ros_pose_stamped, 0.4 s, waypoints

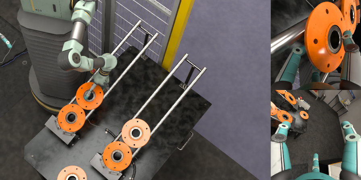R 472 -126 554, 69 53 -49, 67 -71 19, 142, tips 0 -82 147, 71 41 147, -71 41 147. L 363 335 135, 39 -21 -90, 79 -43 44, 55, tips 0 86 146, 8 -5 146, -8 -5 146. Base. Camera 1279 578 2052, -45 -1 -89, -19 98 9
right_pose: {position: {x: 0.4724, y: -0.1261, z: 0.5543}, orientation: {x: -0.783, y: -0.364, z: -0.493, w: 0.106}}
right_gripper: {position: 0.1421}
right_thumb: {thumb_x: 0.0000, thumb_y: -0.0819, thumb_z: 0.1467}
right_index: {index_x: 0.0708, index_y: 0.0408, index_z: 0.1467}
right_middle: {middle_x: -0.0708, middle_y: 0.0408, middle_z: 0.1467}
left_pose: {position: {x: 0.3634, y: 0.3352, z: 0.1348}, orientation: {x: 0.838, y: 0.496, z: 0.116, w: 0.194}}
left_gripper: {position: 0.0546}
left_thumb: {thumb_x: 0.0000, thumb_y: 0.0861, thumb_z: 0.1458}
left_index: {index_x: 0.0083, index_y: -0.0051, index_z: 0.1465}
left_middle: {middle_x: -0.0084, middle_y: -0.0053, middle_z: 0.1463}
base: {forward: 0.0000, left: 0.0000, turn_left: 0.000}

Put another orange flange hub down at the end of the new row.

right_pose: {position: {x: 0.4726, y: -0.1262, z: 0.5542}, orientation: {x: -0.781, y: -0.363, z: -0.496, w: 0.106}}
left_pose: {position: {x: 0.3635, y: 0.3351, z: 0.1346}, orientation: {x: 0.838, y: 0.496, z: 0.117, w: 0.194}}
left_gripper: {position: 0.0452}
left_thumb: {thumb_x: 0.0000, thumb_y: 0.0659, thumb_z: 0.1504}
left_index: {index_x: 0.0086, index_y: -0.0053, index_z: 0.1466}
left_middle: {middle_x: -0.0083, middle_y: -0.0052, middle_z: 0.1463}
base: {forward: -0.0005, left: 0.0006, turn_left: -0.001}
